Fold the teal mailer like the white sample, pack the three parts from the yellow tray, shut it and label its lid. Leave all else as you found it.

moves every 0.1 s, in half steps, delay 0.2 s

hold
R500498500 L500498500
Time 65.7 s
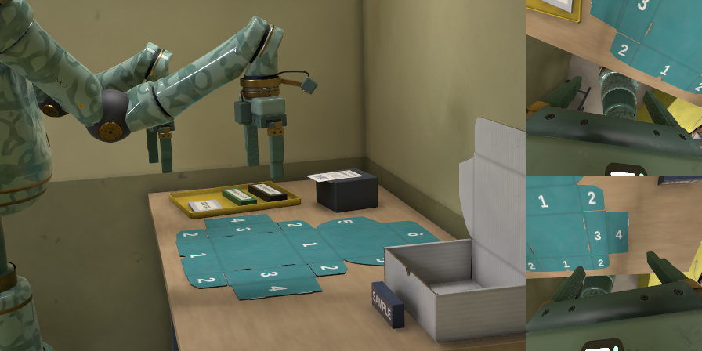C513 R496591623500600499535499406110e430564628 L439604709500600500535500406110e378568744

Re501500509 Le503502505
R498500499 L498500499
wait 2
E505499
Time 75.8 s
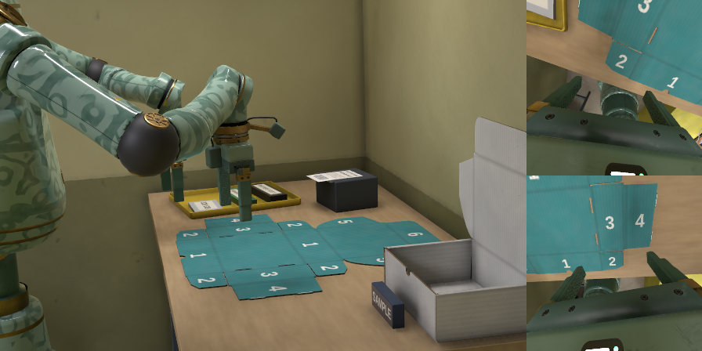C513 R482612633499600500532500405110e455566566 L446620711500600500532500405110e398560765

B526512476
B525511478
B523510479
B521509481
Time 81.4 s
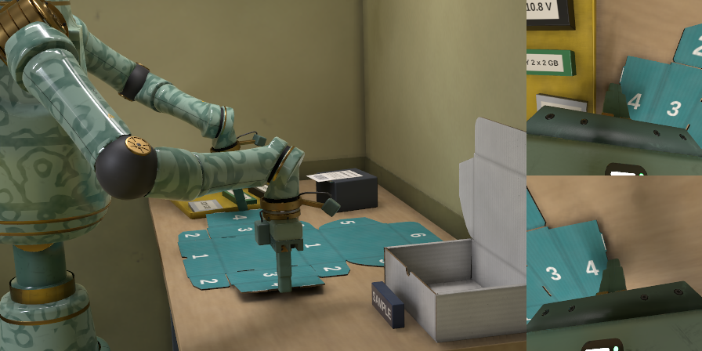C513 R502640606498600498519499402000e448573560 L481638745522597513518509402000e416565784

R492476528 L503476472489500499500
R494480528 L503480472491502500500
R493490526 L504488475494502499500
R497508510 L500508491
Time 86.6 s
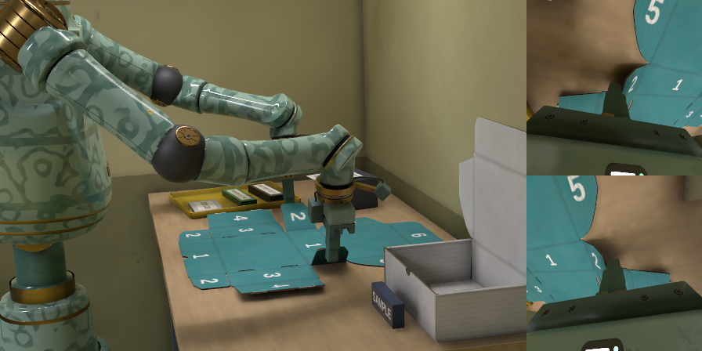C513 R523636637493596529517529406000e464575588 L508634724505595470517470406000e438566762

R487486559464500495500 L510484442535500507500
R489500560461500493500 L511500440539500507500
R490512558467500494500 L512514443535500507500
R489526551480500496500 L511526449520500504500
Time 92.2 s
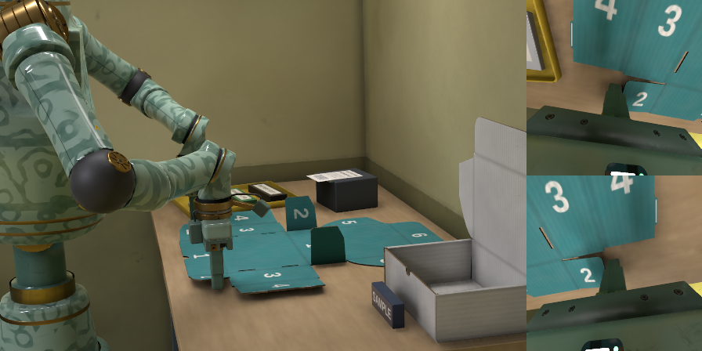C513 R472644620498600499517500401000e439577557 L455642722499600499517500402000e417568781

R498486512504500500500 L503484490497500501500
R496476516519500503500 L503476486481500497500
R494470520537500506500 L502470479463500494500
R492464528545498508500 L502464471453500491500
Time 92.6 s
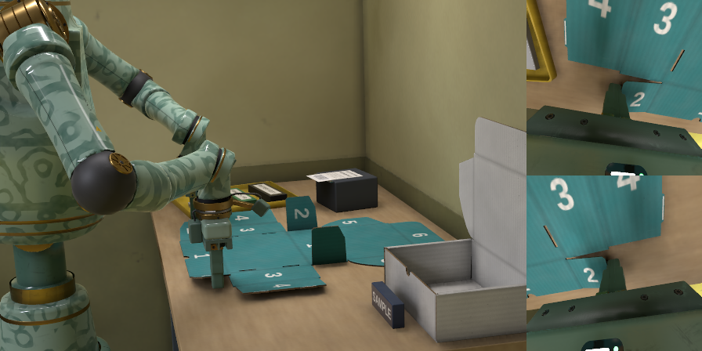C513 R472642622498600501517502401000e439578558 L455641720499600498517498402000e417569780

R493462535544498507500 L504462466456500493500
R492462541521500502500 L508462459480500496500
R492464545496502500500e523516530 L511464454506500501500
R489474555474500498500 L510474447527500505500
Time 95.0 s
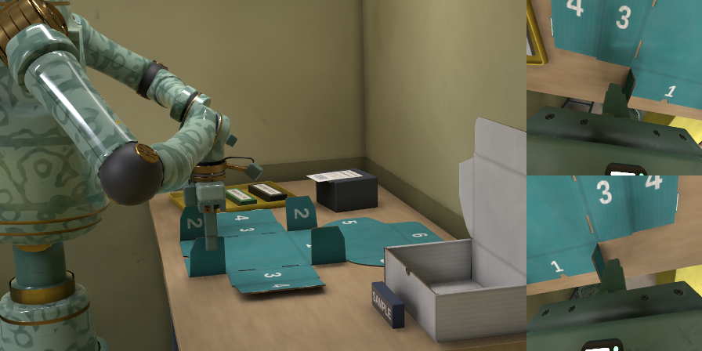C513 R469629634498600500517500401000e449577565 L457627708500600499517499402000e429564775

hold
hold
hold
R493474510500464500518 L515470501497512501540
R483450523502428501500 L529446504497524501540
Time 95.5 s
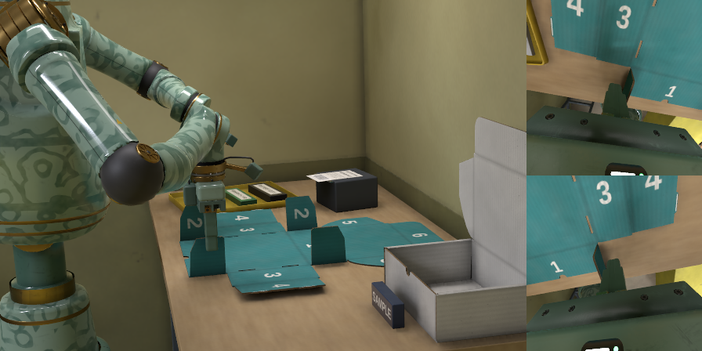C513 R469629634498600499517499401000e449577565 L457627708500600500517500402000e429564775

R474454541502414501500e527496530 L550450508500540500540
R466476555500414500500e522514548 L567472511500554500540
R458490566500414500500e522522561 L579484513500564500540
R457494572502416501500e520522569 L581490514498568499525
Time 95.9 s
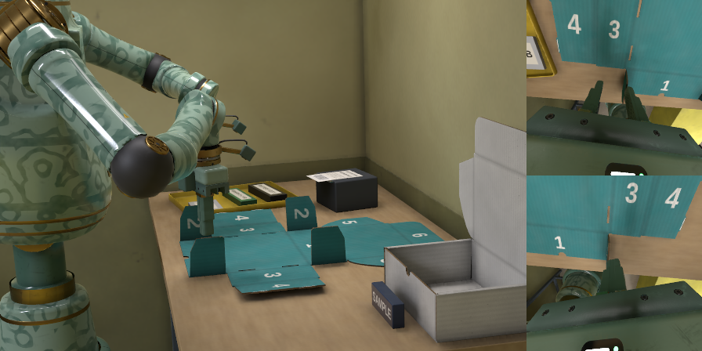C513 R467622638498600500555501416000e453575568 L463620709499600499501499400040e432559775

R455498576502420501500e516524576 L583492515499570497500
R453502579502426501500e511524581 L584492513499568497500
R453510584502440501500e503526588 L583496510501568498500
R455516589501452503500e496526593 L583498506501568498500
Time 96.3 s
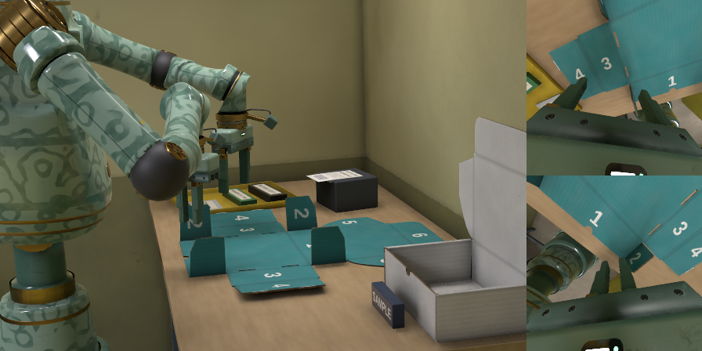C513 R458620653498600500593502465018e457580582 L480617712498600498454498411092e437558770

R456522596501462503500e486526599 L584504499500570496500
R457524597501468503500e475526598 L582510494500568496500
R461532595503476504500e461528590 L574524489501560498500
R466544590503482504500e451530583 L563540488501550498500
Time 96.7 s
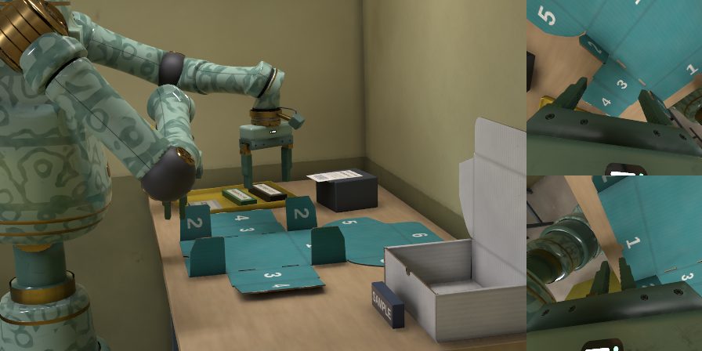C513 R448624672496600499600504503018e457585602 L498617713498600499417498445092e443558760

R471558584502490501500e445528575 L541564490499534497500
R478562576e447520565 L522578496500520496500
R485540549 L509554500
L503520499
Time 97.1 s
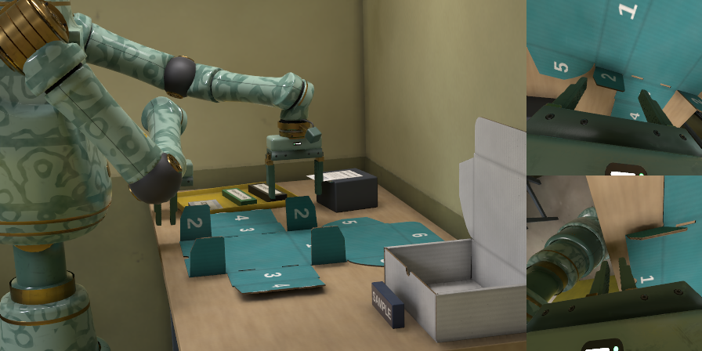C513 R441633691494600498598506518018e447591621 L511625710498600499402498478092e449561746

R500502500 L501502498501500498500
hold
hold
L499500502
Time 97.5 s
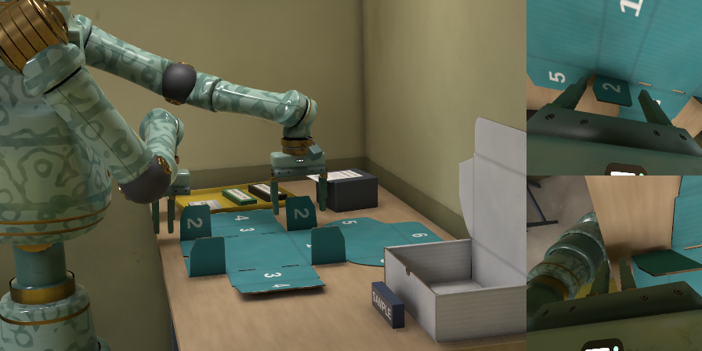C513 R439638698495600499598506518018e443592626 L512632710499600499402499482092e448563742

hold
hold
R508498502 L494500499
R517496507 L488500501
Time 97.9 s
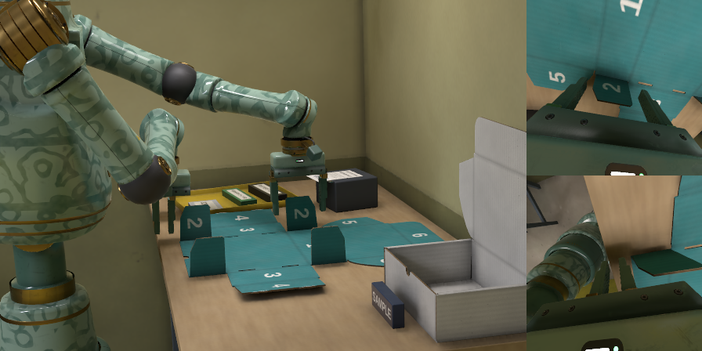C513 R439638698495600499598505517018e443592626 L512632710499600499402499482092e448563742

R520496506 L487500500
R517496502499500497500 L488500498
R513490500500500496500 L488494496
R512480502501500494500 L488488496502500501500
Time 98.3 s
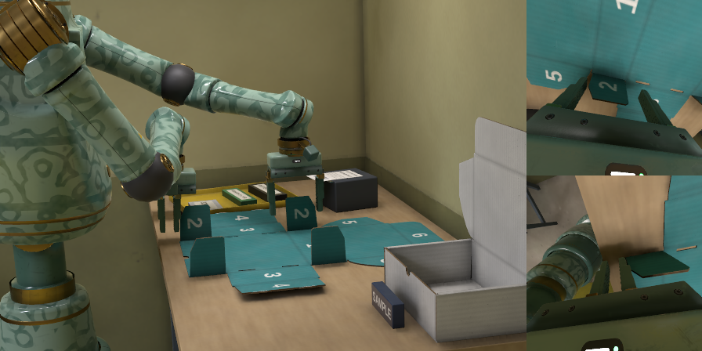C513 R442637699495600499598505517018e444591627 L510632710500600499402499482092e447564744

R517474502501500494500 L484484496
R521472502502500492500 L481480497500500500490
R525472504501500489500 L478478495
R532474503501500485500 L476476494499500502481
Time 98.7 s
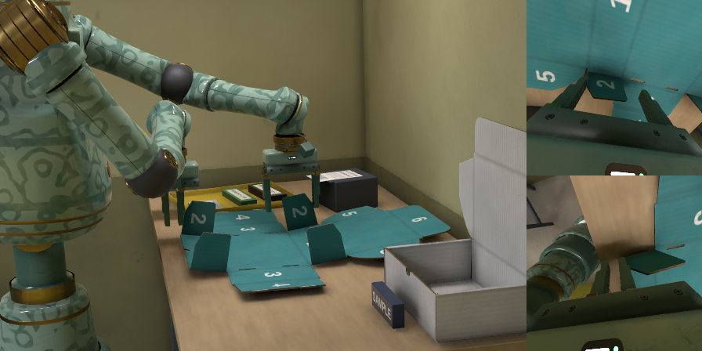C513 R445633699498600500598502517017e446589628 L508630710500600500402500482093e447564747

R537476506504500480500 L472478494
R543482505504500475500 L467484494
R545488506503500472500 L461488493
R545494506503500472500 L455492492
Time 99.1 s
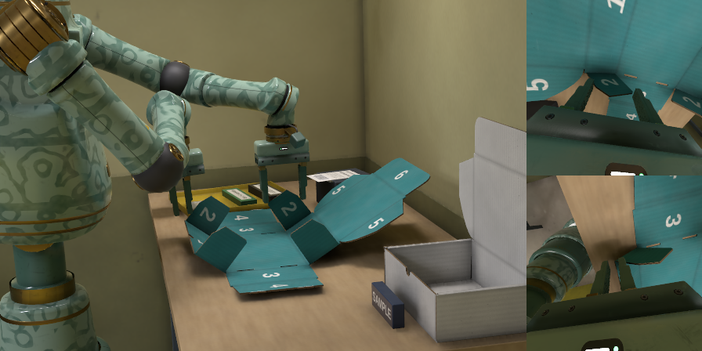C513 R451628700509600502598491517017e449587628 L504625709501600500402501482070e445563752

R543498505504500475500 L449500489
R540500505504500475500 L449506489
R538502504503502477500 L451512490
R534504504503500481500 L456516493
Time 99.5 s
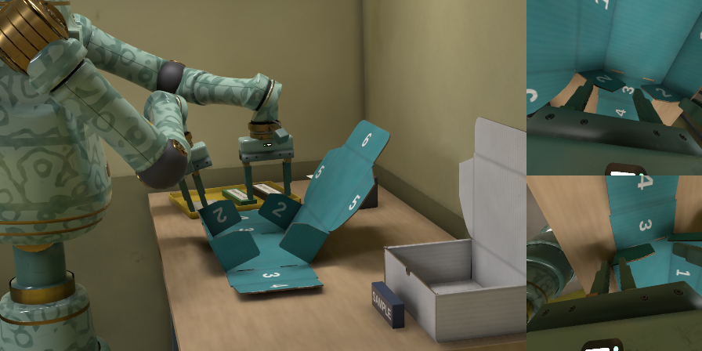C513 R459626702527596505595473517017e451586628 L495622707502600500402502482070e442563757

R528506503503500486500 L463518494
R521506502501500489500 L469520495500500504488
R513504500499500493500 L481518497
L494516499
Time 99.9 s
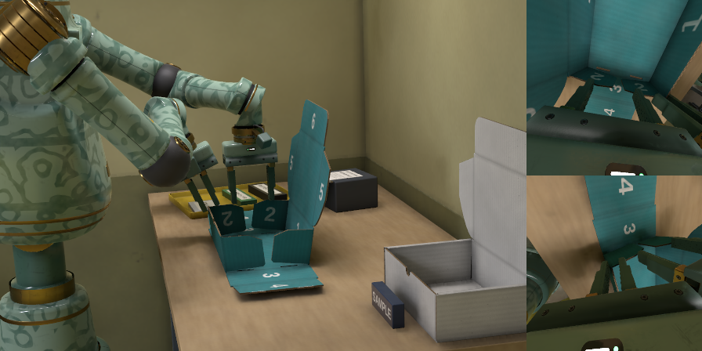C513 R465627703539592507591461516018e453585627 L487624706501600500402501482069e439565761

R503502499 L498514499
hold
hold
hold
hold
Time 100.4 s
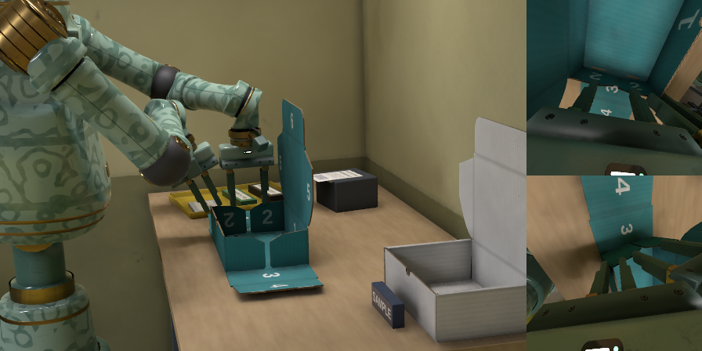C513 R466627703541591507590459516018e453584628 L486625706501600500402501482057e438566761

R483478482504506509500
R466456462509514518500
R467456442515522531500
R479472432520530540482
R493484424520538543500
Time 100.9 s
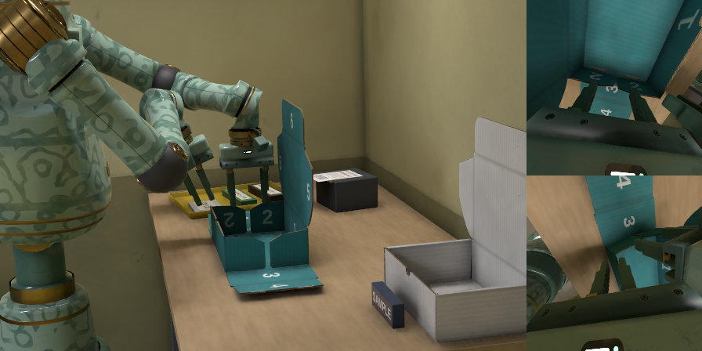C513 R461621698533594509594466509018e452587624 L486625706501600500402501482057e438566761

R505486419520544540500
R524486411516552529500
R542488407509558518500e498496410
R553492404502560510500e498490418
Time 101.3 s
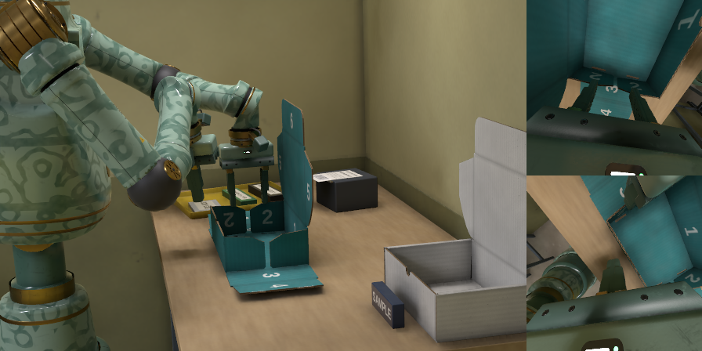C513 R461617681509598518597495477000e450590607 L486625706500600500402500482057e438566761

R560494400499560506500e500482419
R561500399495556504500e501478421
R561504399494552506500e498476427
R561506399494548508500e495474432
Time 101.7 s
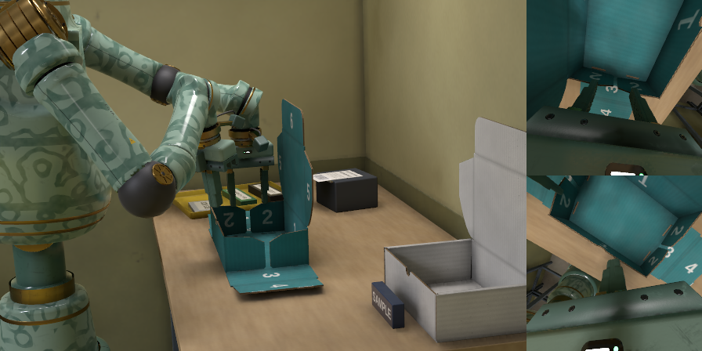C513 R472616661510598516579502439000e450588589 L486625706500600500402500482057e438566761

R561508399494546508500e494472438
R558508399494546508500e493474444
R558508399494546508500e495474450
R557510401494544508500e494476456
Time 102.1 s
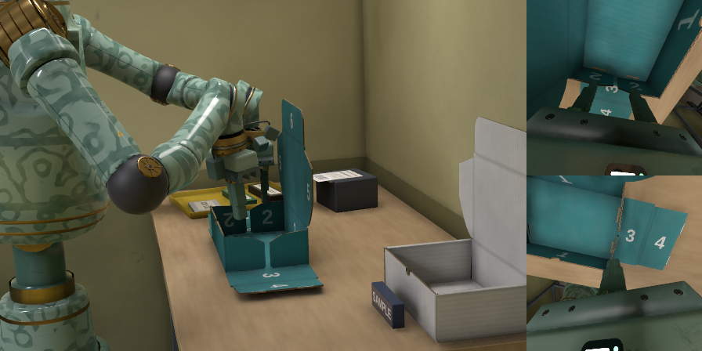C513 R485617639509599508552502415000e449583574 L486625706500600500402500482057e438566761

R555518405494540508500e492480464
R550532409495530509500e488488476
R542548416495520509500e485500485
R532568431496510507500
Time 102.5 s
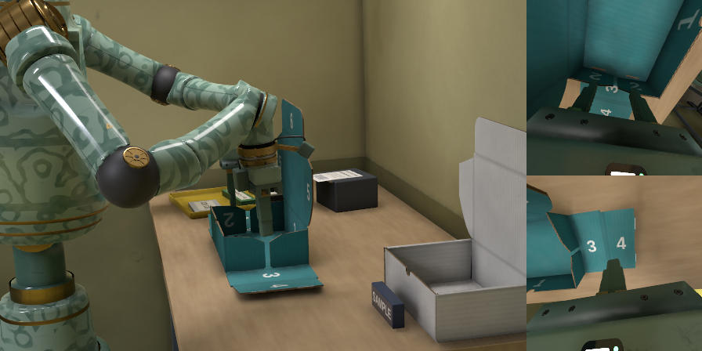C513 R496620619504600501523501403000e448578565 L486625706500600500402500482057e439566761

R522580450498502504500
R511554474
R504520493498498499500
hold
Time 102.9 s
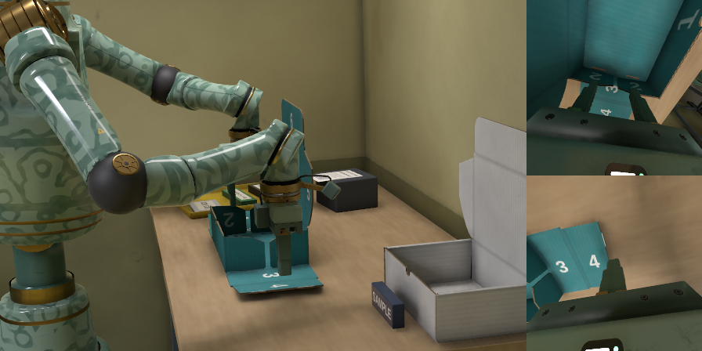C513 R502635605498600500517500401000e444580564 L486625706500600500402500482057e439566761

hold
hold
hold
hold
hold
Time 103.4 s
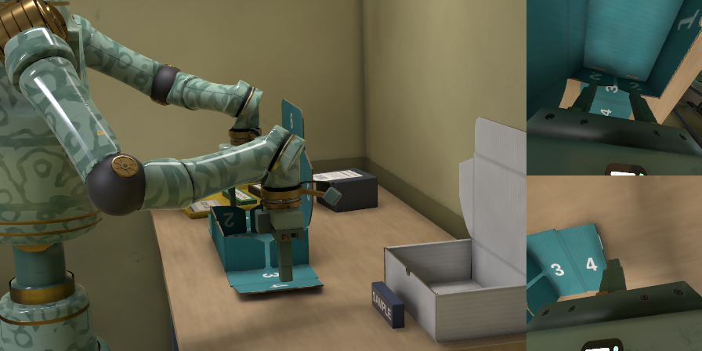C513 R502635605499600499517499402000e444580564 L486625706500600500402500482057e439566761

hold
hold
R502500501
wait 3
R496524500
R492544498
R495542502
R499528506
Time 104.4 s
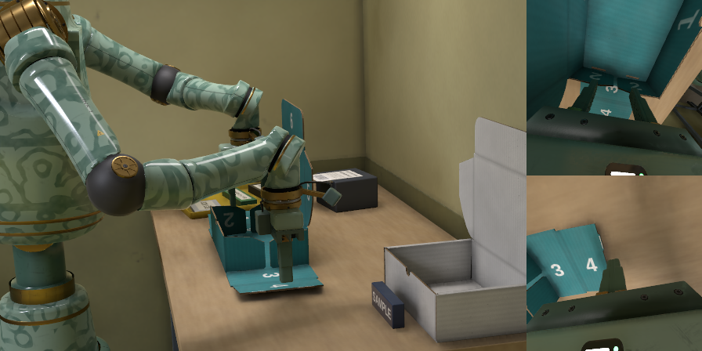C513 R502637605499600499517499402000e443581564 L486625706500600500402500482057e439566761

R499514511
R498502512
R499488511
R499476511
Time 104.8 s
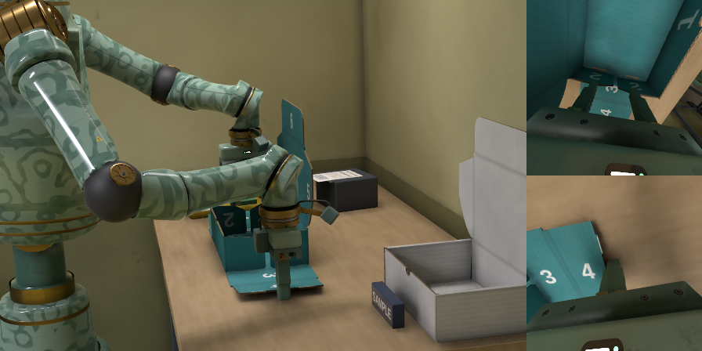C513 R501644606499600499517499402000e442583566 L486625706500600500402500482057e439566761

R498464512
R498454517503500499510
R499444520503500490500e499492488
R499440522505500482521e491494484
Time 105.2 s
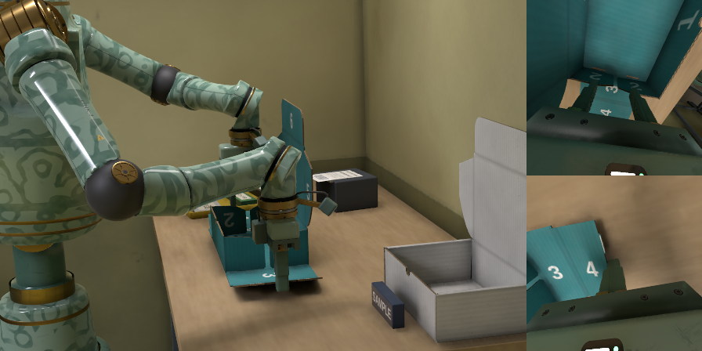C513 R501639608499600499517499401000e443582566 L486625706500600500402500482057e439566761

R500440521505500473500
R501444523506500467525
R501446528506500463500
R500450534506500463526
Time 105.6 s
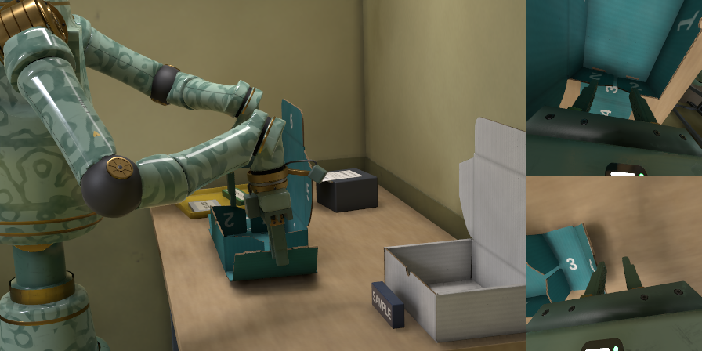C513 R500627611511599501517499401029e441580562 L486625706500600500402500482057e439566761

R499456536506500463500
R498466542508498464506
R493478555514500469500
R490492570522500475500
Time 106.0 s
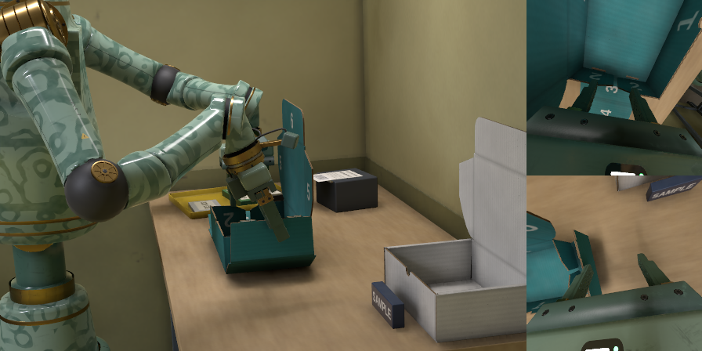C513 R500617618538592505516499401080e436581559 L486625706500600500402500482057e439566761

R490508578529500488500
R489518580534500500500
R489526569535498507500
R491532556533498506500
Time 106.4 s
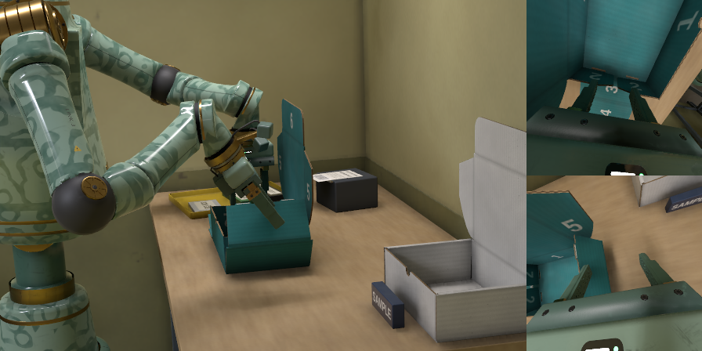C513 R499614631554582518516511402085e430587563 L486625706500600500402500482057e439566761

R494536542533498506500
R495534531531498505481
R496526525527500505500
R496520520522500505481
